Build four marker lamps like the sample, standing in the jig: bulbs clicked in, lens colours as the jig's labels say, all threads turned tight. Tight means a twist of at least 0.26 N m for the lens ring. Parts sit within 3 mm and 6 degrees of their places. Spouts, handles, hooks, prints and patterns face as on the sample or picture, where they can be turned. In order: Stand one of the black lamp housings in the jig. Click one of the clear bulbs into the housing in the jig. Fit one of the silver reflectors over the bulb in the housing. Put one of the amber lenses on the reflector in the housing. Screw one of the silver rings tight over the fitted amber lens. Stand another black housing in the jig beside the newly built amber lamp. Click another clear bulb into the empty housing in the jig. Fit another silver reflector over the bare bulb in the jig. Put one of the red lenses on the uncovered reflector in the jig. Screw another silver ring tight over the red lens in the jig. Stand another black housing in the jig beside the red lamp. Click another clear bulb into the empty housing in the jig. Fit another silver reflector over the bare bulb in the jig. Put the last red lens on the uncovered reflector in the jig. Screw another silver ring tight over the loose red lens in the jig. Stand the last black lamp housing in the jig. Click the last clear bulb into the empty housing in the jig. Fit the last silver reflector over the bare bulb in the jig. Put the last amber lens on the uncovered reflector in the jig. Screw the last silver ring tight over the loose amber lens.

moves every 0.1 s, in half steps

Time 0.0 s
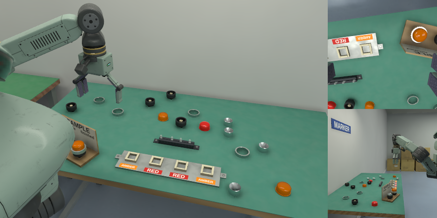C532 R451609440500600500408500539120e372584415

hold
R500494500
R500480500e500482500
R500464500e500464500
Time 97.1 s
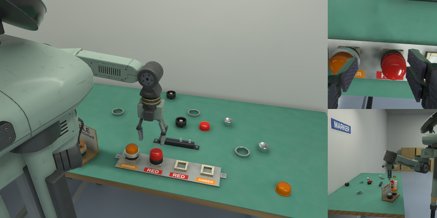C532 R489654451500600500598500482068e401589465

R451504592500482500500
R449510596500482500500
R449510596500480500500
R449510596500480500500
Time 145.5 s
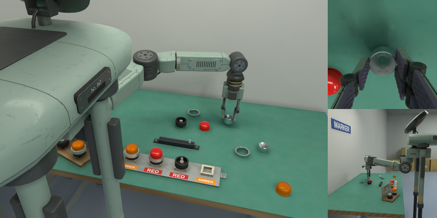C532 R573665505500600500597500474036e483605498

R453456446
R440472427
R433484418e443486522
R431490412
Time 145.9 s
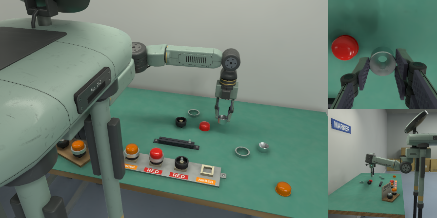C532 R562658491501600501597499474036e472599502

R430492414
R429492412
R429490412
R429490412
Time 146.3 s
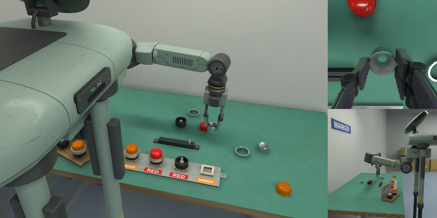C532 R548657474501600501597500474036e463596505

R429492412
R430492414
R430492414e482488501
R431490412e489488500
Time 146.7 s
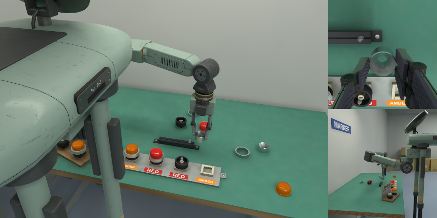C532 R534655456500600500597500474036e457592505

R431492412e494486498
R432496415e500484494
R444506431e504490495
R461516449e510498498
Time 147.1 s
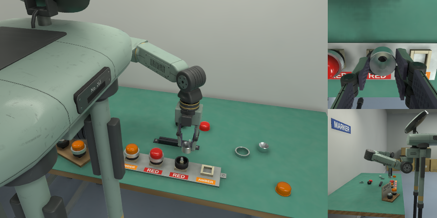C532 R520654440500600501597500474036e457589504

R476518468
hold
R497504497
hold
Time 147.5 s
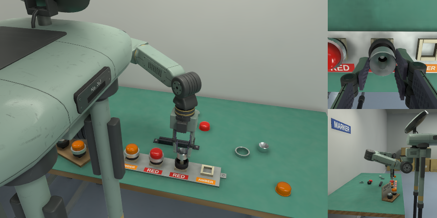C532 R517657436500600500597500474036e458589504

hold
R500514500
R498528499
R498534499
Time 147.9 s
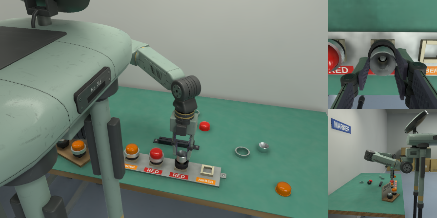C532 R517660436500600500597500474036e459590504

R500530500
R500524500
R500520500
hold
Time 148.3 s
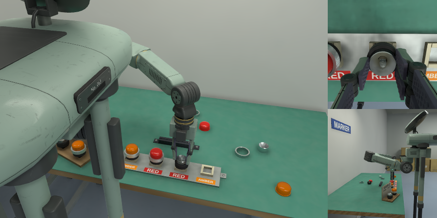C532 R517665436500600500597500474036e459592505

R500504500
hold
hold
R500500500500500500523
hold
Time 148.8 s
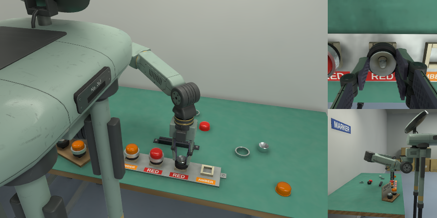C532 R517665436500600500597500474039e460592505

hold
hold
hold
hold
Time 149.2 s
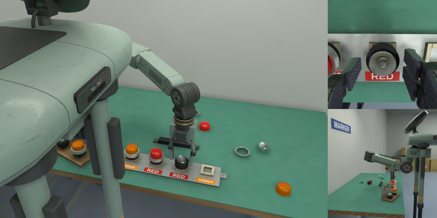C532 R517665436500600500597500474059e460592505

R500490500
R500470500
R507462518
R523466549
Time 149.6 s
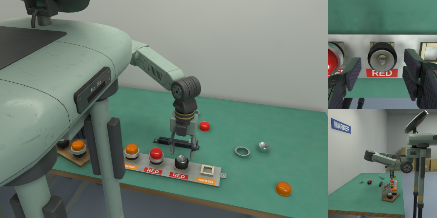C532 R518660438500600500597500474059e458590504

R537482576e468512510
R546494593e471522512
R547504600
R548508603
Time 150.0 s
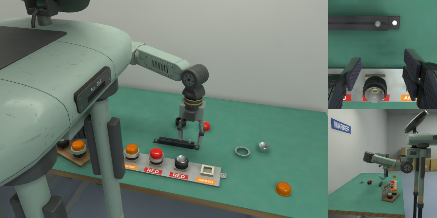C532 R527658457500600499597500474059e452593507

R546508602
R546508602
R550508603
R549508601503500499500
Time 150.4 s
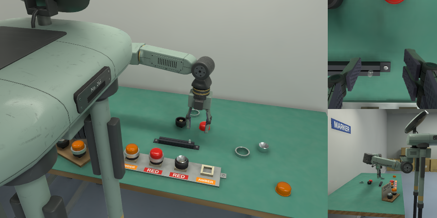C532 R537660478500600499597500474059e451597507

R549510601
R546512597e519522501
R539516583
R530520563
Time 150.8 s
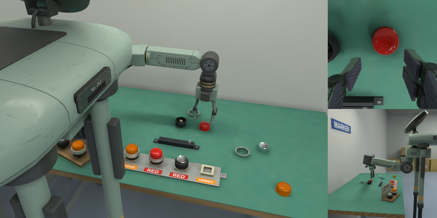C532 R545663496499600499597500474059e455601508

R518518536
R509510515
hold
R501500498
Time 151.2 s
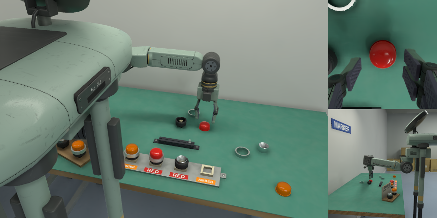C532 R547665499500600500597500474059e457602508

hold
R500512500
R502532501
R503546499
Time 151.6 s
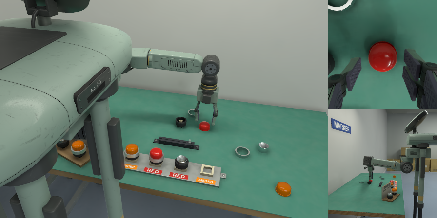C532 R547669499500600500597500474059e457603508

R501542498
R500528500
hold
R500502500
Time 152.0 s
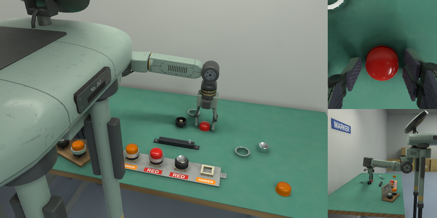C532 R547673499500600500597500474059e457606508

hold
hold
R500500500500500500478
hold
hold
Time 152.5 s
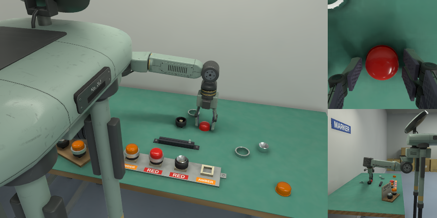C532 R547673499500600500597500474054e457606508

hold
hold
hold
hold
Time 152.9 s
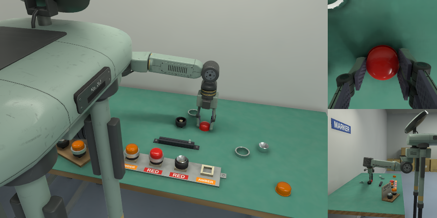C532 R547673499500600500597500474043e457606508

R500500500500500500493
R500488500
R500468500500500500504
R493452486
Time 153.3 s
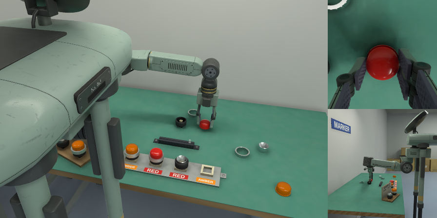C532 R547669499500600500597500474043e457605508

R480446459
R468456430
R459470411
R451482399
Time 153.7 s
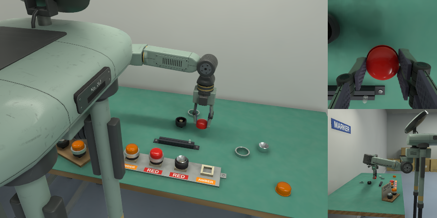C532 R540661484500600501597500474043e453599508

R450486397e486484498
R451488395e492488499
R451488395e499488497
R453488396
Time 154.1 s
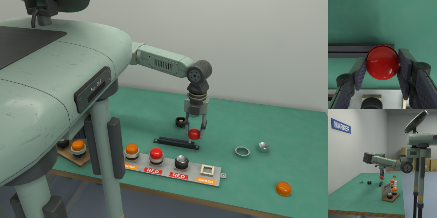C532 R530659463500600501597500474043e451595507

R453488396
R451490395
R452494397
R459502411
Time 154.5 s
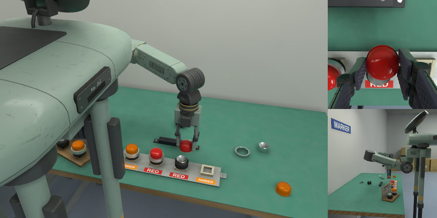C532 R520657442500600501597500474043e454590505

R471514436
R483518463
R494512484
hold
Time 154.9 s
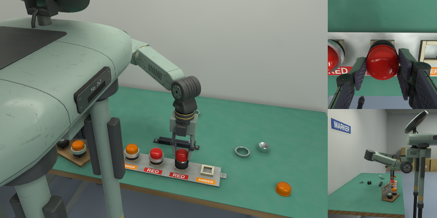C532 R517660436500600500597500474043e459589504

hold
R501508498
R499516497e506514502
R499520497
R500518500
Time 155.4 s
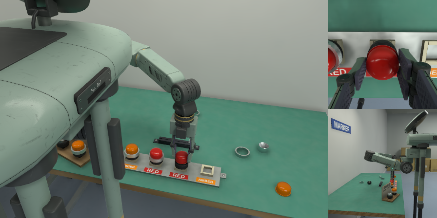C532 R517662435500600500597500474043e460591504

R500512500
hold
hold
R500502500500500500525
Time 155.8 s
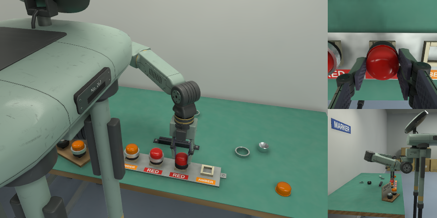C532 R517664435500600500597500474043e460592504

hold
hold
hold
hold
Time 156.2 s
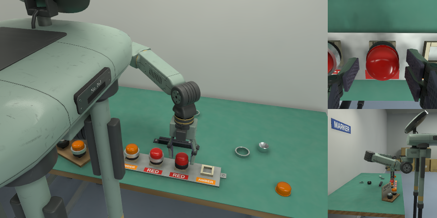C532 R517664435500600500597500474068e460592504

hold
R500496500
R500474500
R501454507
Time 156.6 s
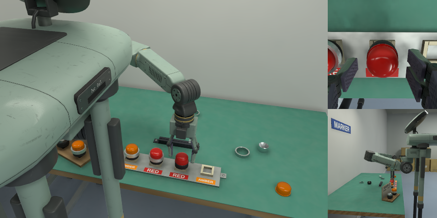C532 R517661435500600500597500474068e459591504

R509456536500496500500
R516472570500492500500
R522490598500488500500
R524502608500488500500e446522514
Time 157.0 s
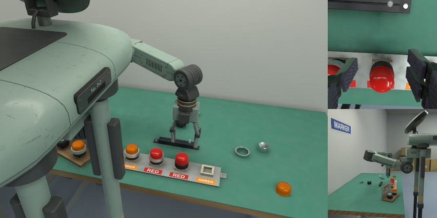C532 R520656450500600500598500480068e450590506

R525510610500488500500e456526512
R526510613502488501500e466522509
R524510612502488501500
R525510610503488499500
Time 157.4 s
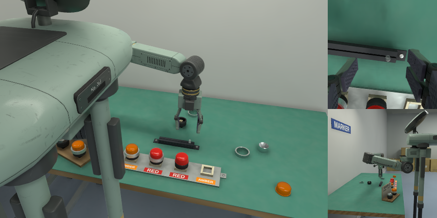C532 R526658473500600499599500488068e443595508

R524510612501488498500
R525508610501488498500
R525510610502488501500
R525510610502488501500
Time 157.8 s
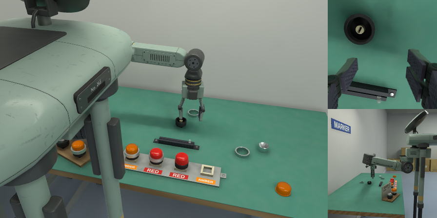C532 R531659496499600499600501497068e441597508

R526510613502488501500
R527510611503488499500
R526516609503488499500
R524522597503488499500
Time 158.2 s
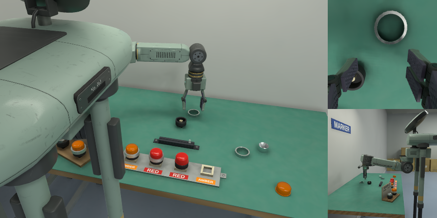C532 R535662518499600499600501506068e445600509

R517532572503492499500
R514536545503496499500
R507526518
hold
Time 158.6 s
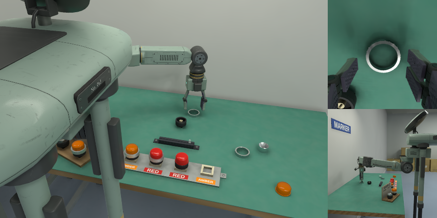C532 R538668527499600500600501508068e449604509

hold
hold
R500516500
R502532501e501522503
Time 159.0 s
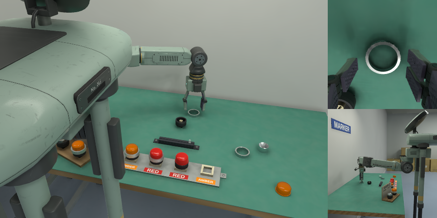C532 R537670527500600500600500508068e449604509

R502538501e503528503
R502528501e499520502
R500514500e496508500
Re500500500
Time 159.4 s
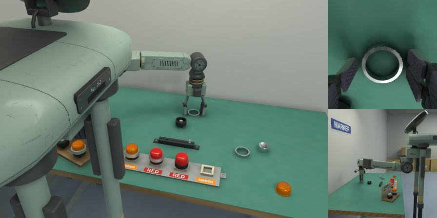C532 R538675527500600500600500508068e449608510

hold
hold
R500500500500500500478
hold
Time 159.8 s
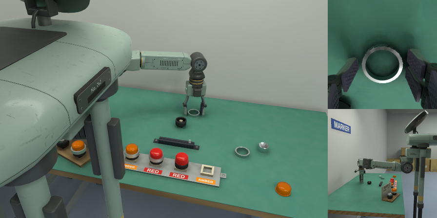C532 R538675527500600500600500508065e449608510

hold
hold
hold
hold
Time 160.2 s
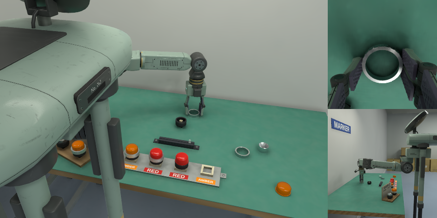C532 R538675527500600500600500508053e449608510

R500500500500500500492
hold
R500488500
R500468500
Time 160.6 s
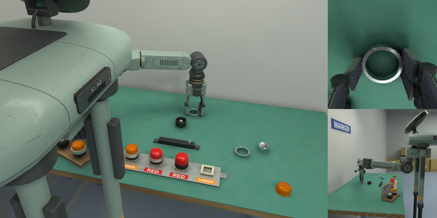C532 R538673527500600500600500508053e449608510

R496448488500498500500
R493436465500494500500
R486440436500492500500
R480458409500490500500
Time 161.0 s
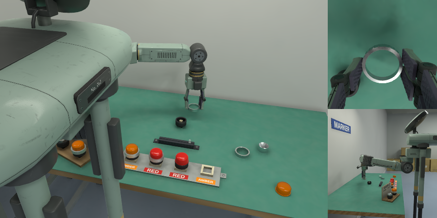C532 R536661518500600501599500512053e446601509

R475478394497490501500
R474488385497490501500
R476490388497490501500
R474492385497490501500
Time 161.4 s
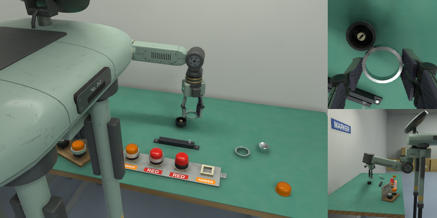C532 R531659495500600501598500520053e441596508

R474492385497490501500e497486497
R474490385498490499500e502486496
R475490383498490499500e511482494
R475490383499490502500e519480495
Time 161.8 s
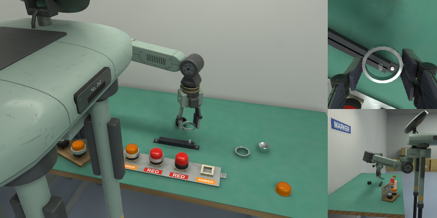C532 R525657472500600501596499527053e441592507

R474492385499490502500e529478493
R474492385497490501500
R476494388497490501500
R477496390497492501500
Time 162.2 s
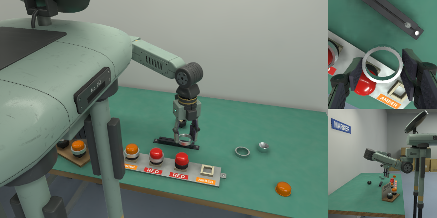C532 R520655448500600501594500533053e448587505

R480504403498492499500
R486516431
R492518458
R497512481
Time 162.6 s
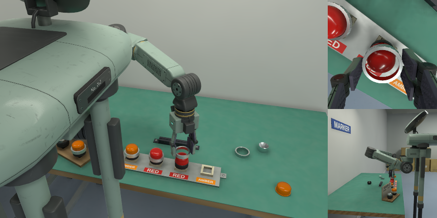C532 R517658436500600500593500536053e457583502

hold
hold
hold
hold
R500508500
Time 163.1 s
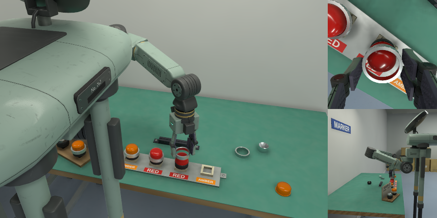C532 R517658436500600500593500536053e457583502

R500518500e507512503
R500530500e509516504
R499534502e510516502
R499530502e509512499
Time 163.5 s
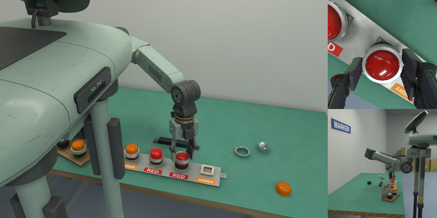C532 R517664436500600500593500536053e459586503

R500524500500506500500e507512503
R500512500500546500500e507520505
R500506500500588500500e505530509
R500504500500614500500
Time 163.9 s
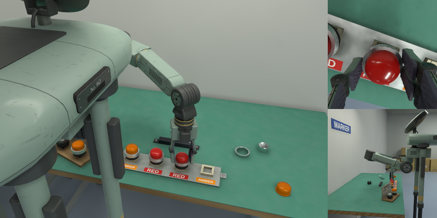C532 R517666436500600500600500497053e460589504

R500504500500620500500
R500504500500620500500
R500504500500620500500e506538507
R500504500499618502500
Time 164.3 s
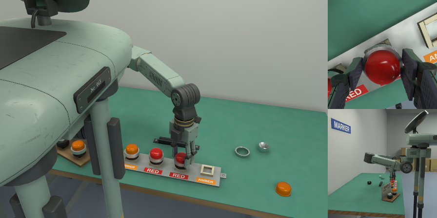C532 R517666436500600501565500424053e461596505

R500504500499618502500
R500504500500618500500
R500504500500618500500
R500504500500620500500e505536504
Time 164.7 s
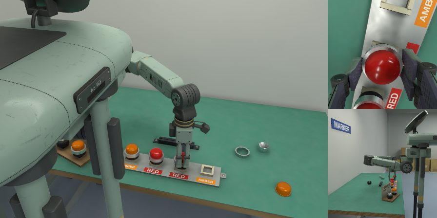C532 R517666436500600501488501401053e461601506

R500504500499618502500
R500504500499620502500
R500504500500620500500
R500504500500622500500
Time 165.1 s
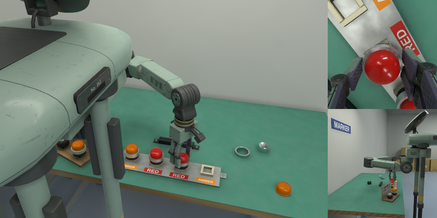C532 R517666436500600500418500442053e462607507

R500504500500620500500
R500504500499620502500e503532503
R500504500499622502500
R500504500500622500500
